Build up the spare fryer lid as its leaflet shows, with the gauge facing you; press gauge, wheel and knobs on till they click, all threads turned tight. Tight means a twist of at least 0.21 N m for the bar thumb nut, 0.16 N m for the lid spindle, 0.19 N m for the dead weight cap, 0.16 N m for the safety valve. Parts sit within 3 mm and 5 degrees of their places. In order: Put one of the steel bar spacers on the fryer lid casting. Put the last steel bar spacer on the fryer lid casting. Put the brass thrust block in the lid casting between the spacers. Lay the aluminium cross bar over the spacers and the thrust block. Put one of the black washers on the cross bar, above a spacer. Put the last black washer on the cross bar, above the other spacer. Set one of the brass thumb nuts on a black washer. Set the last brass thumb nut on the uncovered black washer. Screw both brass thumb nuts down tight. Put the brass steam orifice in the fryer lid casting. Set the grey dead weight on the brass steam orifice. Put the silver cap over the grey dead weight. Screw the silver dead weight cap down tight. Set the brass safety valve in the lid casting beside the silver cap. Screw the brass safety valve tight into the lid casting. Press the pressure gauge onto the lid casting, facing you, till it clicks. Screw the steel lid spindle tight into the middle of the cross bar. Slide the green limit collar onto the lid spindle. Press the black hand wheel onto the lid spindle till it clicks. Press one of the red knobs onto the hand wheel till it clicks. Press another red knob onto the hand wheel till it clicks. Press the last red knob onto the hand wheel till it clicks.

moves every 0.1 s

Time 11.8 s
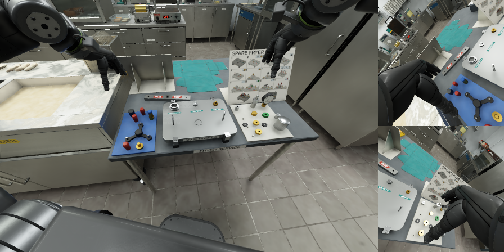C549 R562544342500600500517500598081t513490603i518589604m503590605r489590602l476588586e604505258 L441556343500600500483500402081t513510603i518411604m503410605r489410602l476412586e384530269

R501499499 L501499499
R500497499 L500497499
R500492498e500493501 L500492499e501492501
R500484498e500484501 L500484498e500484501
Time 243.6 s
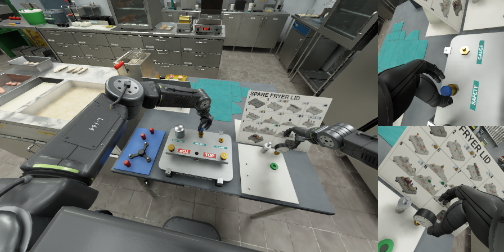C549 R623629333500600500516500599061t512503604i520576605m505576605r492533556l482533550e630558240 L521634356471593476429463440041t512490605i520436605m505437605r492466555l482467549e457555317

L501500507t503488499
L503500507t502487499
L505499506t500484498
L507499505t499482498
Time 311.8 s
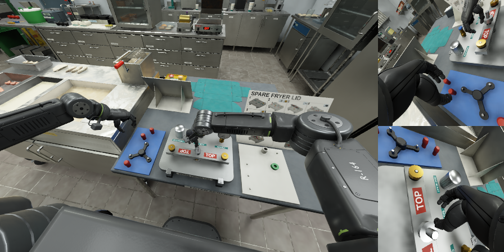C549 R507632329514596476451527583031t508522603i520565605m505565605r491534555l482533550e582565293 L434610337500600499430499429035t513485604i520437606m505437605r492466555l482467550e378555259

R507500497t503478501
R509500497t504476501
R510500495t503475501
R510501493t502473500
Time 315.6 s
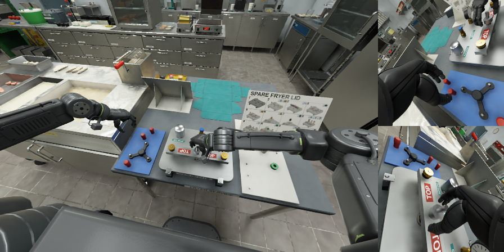C549 R512630321500600500436499577052t513507605i520572606m506571605r491534555l482533550e599569284 L434610337500600499430499429035t513485604i520437606m505437605r492466555l482467550e378555260

R499501497500507500500t500511500i500489500m500488500
R499500497500507500500t500511500i500488500m500487500
R500500498500507500500t500510500i500488500m500489500
R500500498500507500500t500510500i500494500m500499500
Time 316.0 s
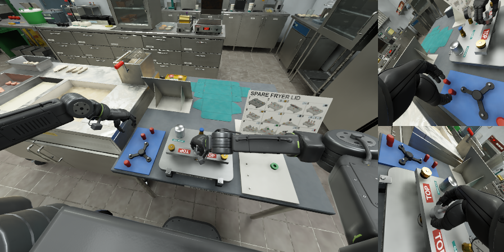C549 R512631320499600501443499582028t513519605i520559606m506559606r491534555l482533550e598571284 L434610337500600499430499429035t513485604i520437606m505437605r492466555l482467550e378555260

R501500498500507500500t501507498i499495498m500495497
R502500498500507500500t502521492i498490496m499488494r500500498l501500498e497501502
R501500498500507500500t504532485i497482493m499481491
R501499499500507500500t505532486m499481492r500500498
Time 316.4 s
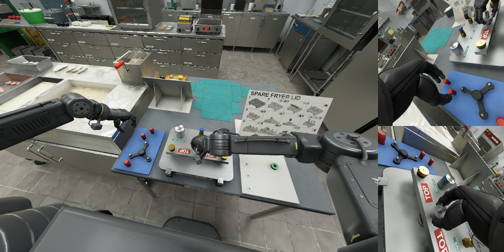C549 R512631320499600501450499586025t512522604i520558605m505559605r491534554l482533549e597572284 L434610337500600499430499429035t513485604i520437606m505437605r492466555l482467550e378555260

R501499499500507500500t505533486i497480494m499479492r500500498l501500498
R502499499500508500500r500500498
R502499499500512500500t507533485r500500498l500500498
R502499499500516500500r500500498l500500498
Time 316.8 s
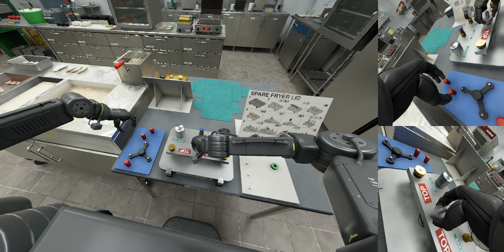C549 R512631320499600501457499590024t510521604i520557605m506558606r491534552l483533547e596573285 L434610337500600499430499429035t513485604i520437606m505437605r492466555l482467550e378555260

R502499498500519500500
R502499498500520500500t509533485r500500498l500500498e487502507
R503500498500516500500e488496508
R503500499500512500500t511533485m499479490r500501498l500501498
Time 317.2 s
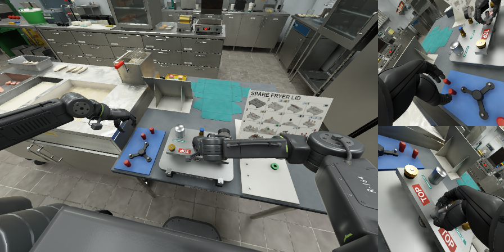C549 R512631320499600501478499598024t508522604i520557605m506559606r492534550l482533544e593575286 L434610337500600499430499429035t513485604i520437606m505437605r492466555l482467550e378555260

R503499499500509499500e492495506
R503499498500508499500
R502499498500507499500t513534484i497482493m496478490r500501499l500501499e492494506
R502500498500507500500
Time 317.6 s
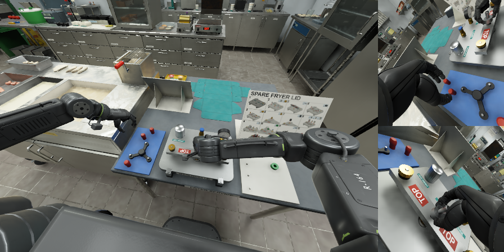C549 R512631320499600501487499599024t508522604i521556605m509559606r492535548l482534543e590573288 L434610337500600499430499429035t513485604i520437606m505437605r492466555l482467550e378555260

R502500498500508500500e493492506
R502499498500508500500t515534484r500501499e493492506
R501499499500498500500e501502499
Re503506497
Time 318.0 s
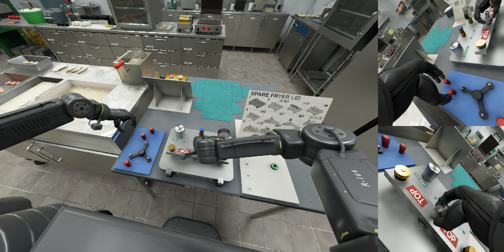C549 R512631320499600501493499600024t508521604i521556605m508559606r492536547l482535542e589572289 L434610337500600499430499429035t513485604i520437606m505437605r492466555l482467550e378555260

hold
Rt515534483
hold
R501499498500502500500
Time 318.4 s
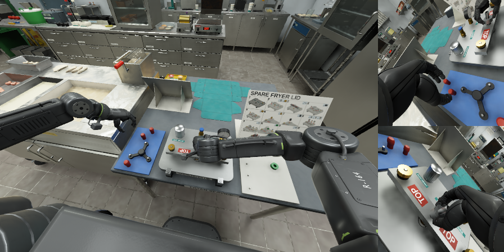C549 R511631320499600501489499599024t510521604i521556605m508559606r492536547l482535542e589573288 L434610337500600499430499429035t513485604i520437606m505437605r492466555l482467550e377555260

R501499498499505499500e495498503
R501499498499506499500e493494505
R501499498499505499500
Rt515535483i496481493
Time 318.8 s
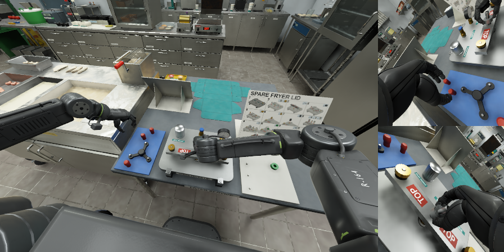C549 R512631320500600500493500600024t511521604i521557605m508559606r492536547l482535542e588572289 L434610337500600499430499429035t513485604i520437606m505437605r492466555l482467550e378555260

hold
R501499498500502500500
hold
hold
R501498498t511522493i497488497m497486495
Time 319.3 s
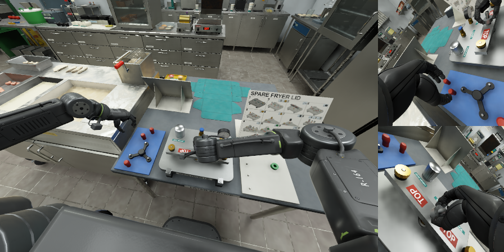C549 R511631320500600500494500600023t518522604i521556605m507559606r492536547l482535542e588571289 L434610337500600499430499429035t513485604i520437606m505437605r492466555l482467550e378555260

Rt495503500i500498500m500497500e499494502
Rt488489503i501503500m501502500
R505496496t489486503i501504500m501503500
R506484497t491490501i501503500m501502499e501479504
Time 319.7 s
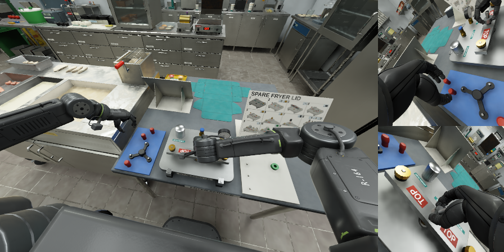C549 R512631320500600500495500600027t519521604i521559606m507562606r492536547l482535542e588570290 L434610337500600499430499429035t513485604i520437606m505437605r492466555l482467550e378555260

R509472498500499500500t492496500i500502500m501501500e504459505
R521469497500497500500t495493500i499505500m500505499r500499502l500499502e516451498
R536476496500495500500t497493500i499506500m499506500r500498503l500498504e535463484
R550491495499493500500t500495500m498503499r500498506l500499503e549480471
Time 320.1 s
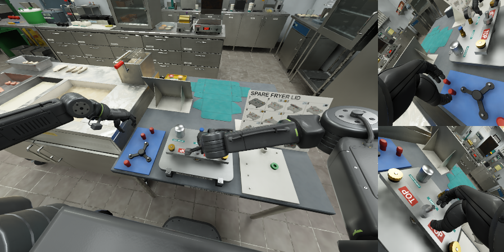C549 R518621319500600501492499600039t512514604i521564606m508566606r492535549l482534544e593556289 L434610337500600499430499429035t513485604i520437606m505437605r492466555l482467550e378555260

R558504494499492500500i499502500l501499505e552492463
R561513493499491500500e551499457
R561514494500491500500m499500500r500500502e548499453
R560514493500491500500t500501500r500500502e544499450
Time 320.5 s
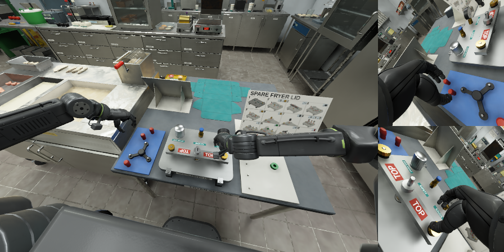C549 R538624318500600500481500598042t512512604i520566606m506566605r492534554l482533549e611555275 L434610337500600499430499429035t513485604i520437606m505437605r492466555l482467550e377555260

R561515493500492500500l500500501e539497449
R561515493500492500500
R561515494500492500500
R561515494500491500500e523504450
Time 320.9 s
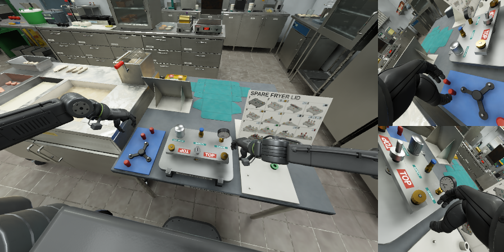C549 R556629317500600500473500596041t513513604i520566606m505566605r492534555l482533550e624554257 L434610337500600499430499429035t513485604i520437606m505437605r492466555l482467550e377555260

R560515494500491500500e519506452
R560515494500491500500e515506456
R561515494500492499500e510506463
R561515494500492499500e507506469
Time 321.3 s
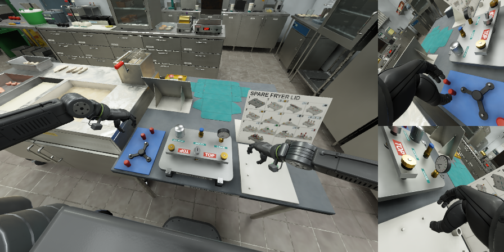C549 R577635315499600500462500593041t513513604i520566606m505566605r492534555l482533550e630556241 L434610337500600499430499429035t513485604i520437606m505437605r492466555l482467550e377555260

R561515494500492499500e505505474
R560515494501491500500e503505481
R558515494501491500500
R549517495501493500500
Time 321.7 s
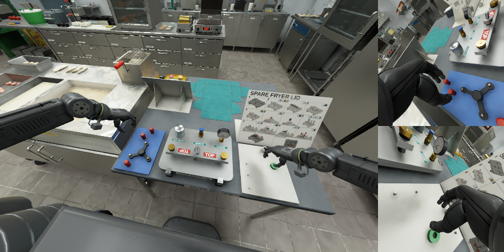C549 R601641313500600500452500588041t513513604i520566606m505566605r492534555l482533550e631558233 L434610337500600499430499429035t513485604i520437606m505437605r492466555l482467550e377555260

R537519496500495499500
R521515498500497499500
hold
hold
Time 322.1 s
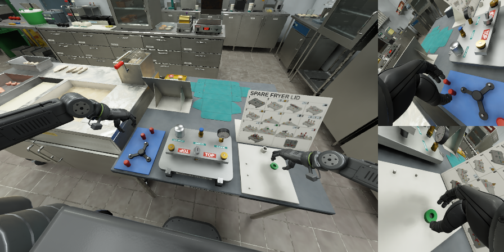C549 R610646312500600500448500586041t513513604i520566606m505566605r492534555l482533550e631560233 L434610337500600499430499429035t513485604i520437606m505437605r492466555l482467550e377555260

hold
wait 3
R499499499
hold
hold
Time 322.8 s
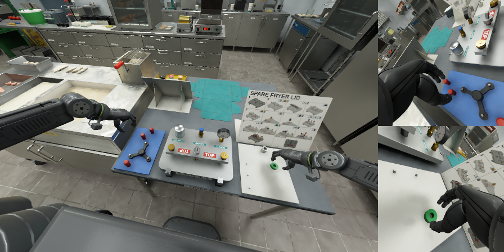C549 R610646312500600500448500585041t513513604i520566606m505566605r492534555l482533550e631560233 L434610337500600499430499429035t513485604i520437606m505437605r492466555l482467550e377555260

hold
R500508501500499500500
R500516502500498501500
R500523502
R500523501
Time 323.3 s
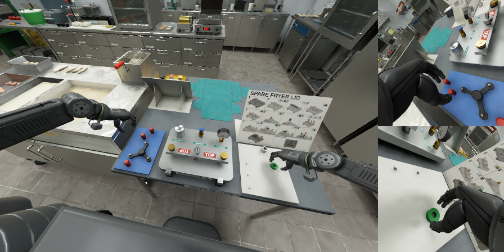C549 R610651313499600500447500585041t513513604i520566606m505566605r492534555l482533550e630562236 L434610337500600499430499429035t513485604i520437606m505437605r492466555l482467550e377555260

R501516500
hold
hold
hold
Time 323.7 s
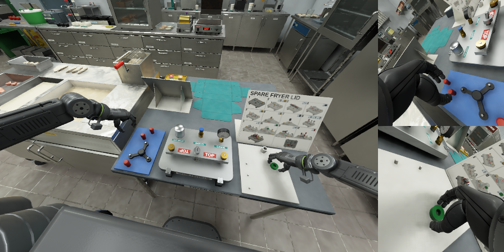C549 R611655313499600500447500585041t513513604i520566606m505566605r492534555l482533550e630564237 L434610337500600499430499429035t513485604i520437606m505437605r492466555l482467550e377555260

hold
R499501500t500503500i500497499m500498500 L502505496500502500500t500503500i500497500m501497500
Rt500508500i500491499m500492500 L504514492500503500500t500504500i500496500m501496500
Rt500503500i500497500m500496500 L506532488500505500500
R500500499t500506499i500498500 L506548486500506500500m500498500
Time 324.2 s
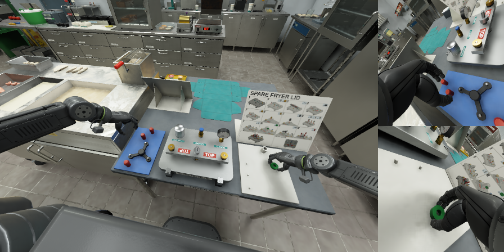C549 R610655313499600500447500585032t513517604i520561605m505562605r492534555l482533550e630565238 L434613336500600499428499430041t513487604i520434606m506434605r492466555l482467550e377555260

Rt501512498i499495500m500496499r500500498l500500498 L507558485500506500500
Rt501513498i499494499m500495499l501500498 L506561485500506500500
Rt501508499i500495499r500500497 L505556488500505500500
Rt501509498i500495499l501500498 L504547490501504500500
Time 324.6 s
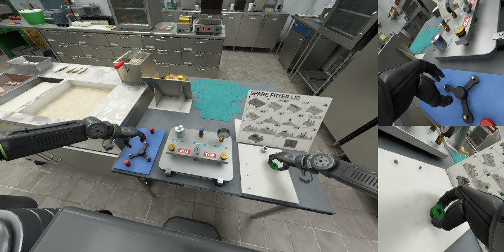C549 R611655313499600500447500585027t513521604i520560605m505561605r492534553l483533548e630565238 L437635331500600498423499437043t513489604i520433605m505433605r492466555l482467550e379556266

Rr500500498 L502530494
R499497499t500512497i499493499m500493498r500500498l500500498 L501514496
R498485499r500500498l500500498
R494471500t501513497i499492498r500500498
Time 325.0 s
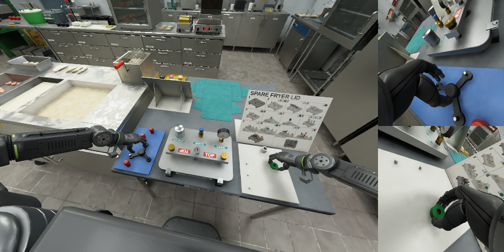C549 R610654313499600500447500585027t513521604i520560605m505560605r492534551l483533546e630564237 L438643330500600499422499438043t513489604i520433605m505433605r492466555l482467550e380557269

R484461501r500500498l500501498
R471460501t501514496i499492498m500493498r500501498
R457466502t502516496i499491498m500492498
R446472503t502517495l500501499
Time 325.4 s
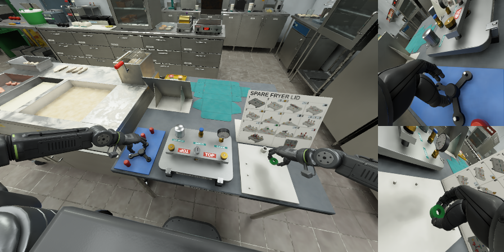C549 R602641314500600500447500585026t513521604i520559605m505560605r492534548l482534544e631558234 L438643330500600499422499438043t513489604i520433605m505433605r492466555l482467550e380557269

R440477504r499501499
R438479504
R438480504
R437480504
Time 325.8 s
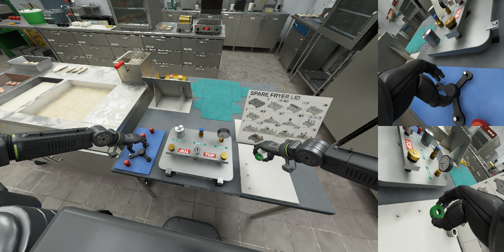C549 R581634315500600500447500584026t513521604i520559605m506560605r491535548l482535543e630557240 L438643330500600499422499438043t513489604i520433605m505433605r492466555l482467550e380557269

R437480503e490500534
R438480503e487499538
R438479503e484498541
R438479504
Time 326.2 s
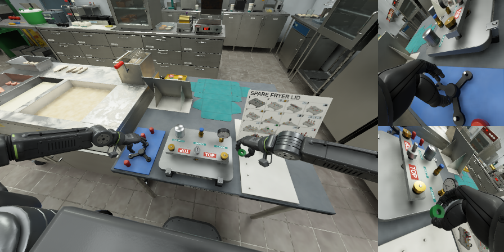C549 R559627317500600500447500585026t513521604i520559605m506560605r491535548l482535543e626557252 L438643330500600499422499438043t513489604i520433605m505433605r492466555l482467550e380557269

R438480503
R438480503
R438480503e467498548
R438480503e462496548
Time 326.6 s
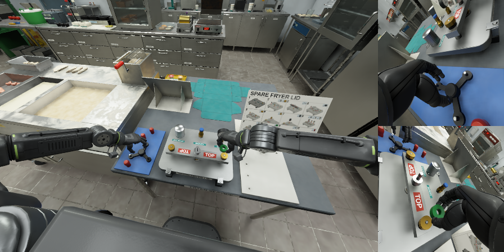C549 R537620318500600499447500585026t513521604i520559605m506560605r491535548l482535543e617557268 L438643330500600499422499438043t513489604i520433605m505433605r492466555l482467550e380557269

R439479504e458495546
R441482503e456496542
R451494502
R464508501
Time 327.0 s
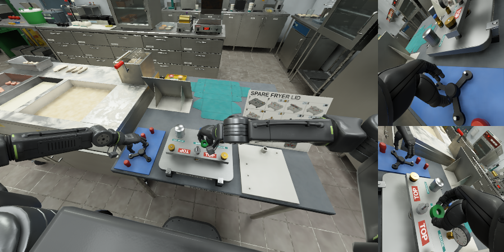C549 R517614320500600500447500585026t513521604i520559605m506560605r491535548l482535543e602555283 L438643329500600499422499438043t513489604i520433605m505433605r492466555l482467550e380557268

R480511500
R492507499
hold
hold
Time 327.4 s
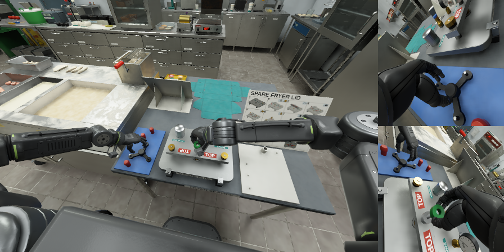C549 R511617320500600500447500585026t513521604i520559605m506560605r491535548l482535543e598558286 L438643329500600499422499438043t513489604i520433605m505433605r492466555l482467550e380557268

hold
hold
hold
R502499499
R503499499
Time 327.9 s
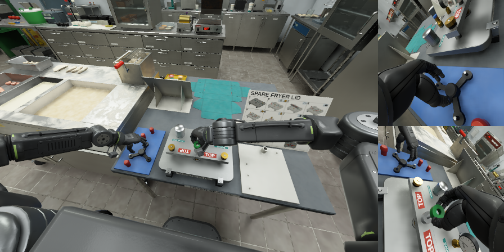C549 R512617320500600500447500585026t513521604i520559605m506560605r491535548l482535543e598558286 L438643329500600499422499438043t513489604i520433605m505433605r492466555l482467550e380557268

hold
hold
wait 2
R501501499
R500502499
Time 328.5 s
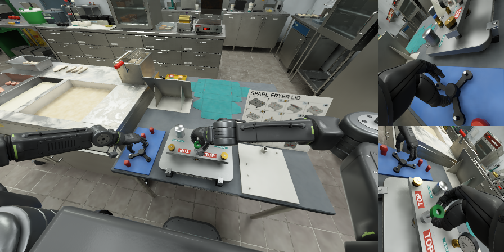C549 R512617320500600500447500585026t513521604i520559605m506560605r491535548l482535543e598558286 L438643329500600499422499438043t513489604i520433605m505433605r492466555l482467550e380557269

R500504498
R500504498
R501505499
R501505499t503517496r500501499
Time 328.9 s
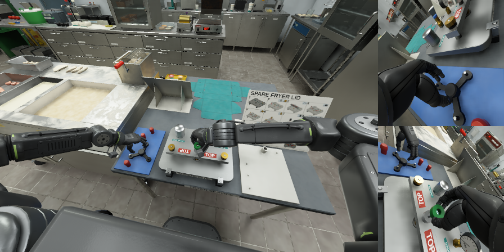C549 R512619320500600500447500585026t513521604i520559605m506560605r491535547l482535543e598559286 L438643329500600499422499438043t513489604i520433605m505433605r492466555l482467550e380557269

R501506499
R501506498
R501506499
R501506499
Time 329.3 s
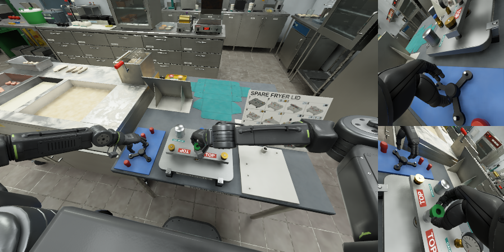C549 R512621320500600500447500585026t514521604i521560605m505560605r491536547l482535543e598561286 L438643330500600499422499438043t513489604i520433605m505433605r492466555l482467550e380557269

R500507498
R500506498
R500506498
R501506498
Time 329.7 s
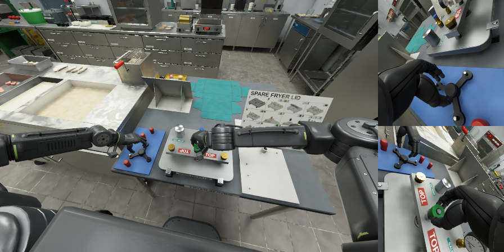C549 R512624320500600500447500585026t514521604i521560605m505560605r491536547l482535543e598562286 L438643329500600499422499438043t513489604i520433605m505433605r492466555l482467550e380557268

R501506498
R501506498
R501506498
R501506498
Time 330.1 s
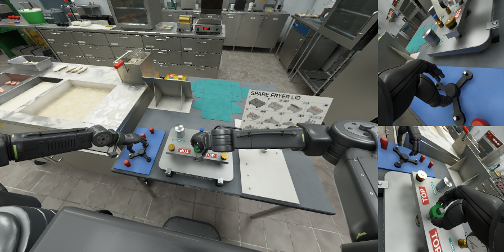C549 R512626320500600500447500585026t514521604i521560605m505560605r491536547l482535543e598564286 L438643329500600499422499438043t513489604i520433605m505433605r492466555l482467550e380557268

hold
hold
hold
hold
Rt501508498i499495499m500496499 L501508499e503504504
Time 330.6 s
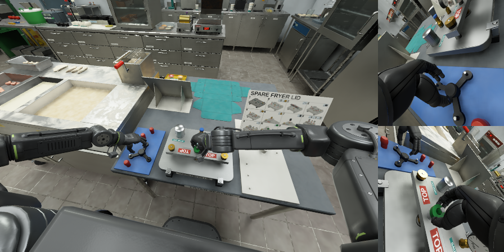C549 R512627320500600500447500585026t514522604i521560605m505560605r491536547l482535543e597565285 L438643329500600499422499438043t513489604i520433605m505433605r492466555l482467550e380557268

R500499498t500499500i500499500m500499500 L501516500500501500500e505509509
Ri500501500m500501500 L501523500
R501497499t500498500i500501500m500501500 L501523501
R501490499t501498500i500502500m500502500 L501516500501500500500
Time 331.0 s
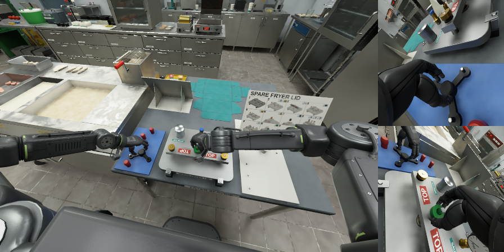C549 R512627320500600500447500585030t513519605i521561606m505562606r491536547l482535543e597565286 L438650330500600499421499439043t513489604i520433605m505433605r492466555l482467550e382560272

R501482499t501498500i500503500m500502500e500485502
R501477498t500494500i500505500m500505500r500499503l500500502
R501477498i499503500m500503500l500499503
R501484499t499496500r500499506l501498503
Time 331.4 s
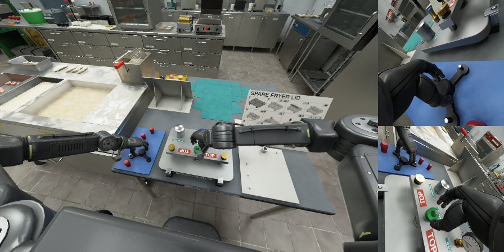C549 R512620320500600500447500585039t513515605i521566606m505566606r491535549l482534545e598560286 L438652330500600500421500439043t513489604i520433605m505433605r492466555l482467550e383561273

Rm500500499r500499504l500499504
Rr500500503
Rr500500502
Rr500500502l500500501
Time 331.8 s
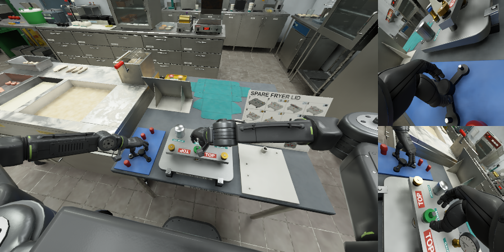C549 R512618320500600500447500585040t513513605i520566606m505566605r491535554l482533548e598558286 L438652330500600500421500439043t513489604i520433605m505433605r492466555l482467550e382561273

R502498498t500497500i500502500m500503500l501500501 Lt500497500i500503500m500503500
R511489497500501500500t500492500i500508500m500508500 Lt500491500i500509500m500508500
R523480496t500486500i500513500m500513500r500499501 L501500499t500488500i500512500m500512500
R540480494500502500500t500488500i500512500m500512500l500500501 Lt500491499i499504499m500504499r500500499l500500499
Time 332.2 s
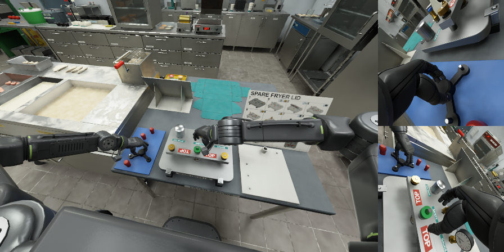C549 R517614319500600500447500585060t513503605i520576606m505576605r492534555l482533549e601556284 L438652330500600500421500439031t513483605i521440606m506439606r492466555l482467550e383561273

R554487492500502500500 Lt501482495i499507498m499507497r500500498l500500498
R562493491500503500500e545492455 Lt503470489i498512496m499512495r500500497l501500498
R565495490500503500500e544491448 Lt503469488i498515496m499514495l501500498e501498503
R566496490500503500500e540491444 Lt503468488i498518495m500517494r500500498l501499498
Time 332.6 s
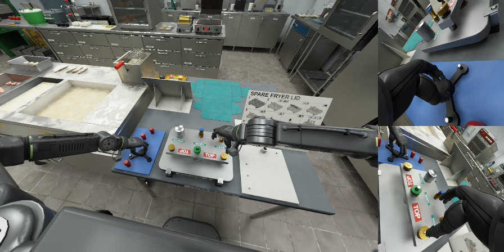C549 R534612317499600500450499587070t513498605i520580606m505581605r492533556l482533550e616553269 L438653330500600500421500439029t513480604i520439605m505439605r492467553l482467548e383561273

R566496490500503500500 Lr500500498
R566495491499503499500 Lr500500498l500500498
R565495491499503499500 Lt503468487r500500498l500500498
R565496491
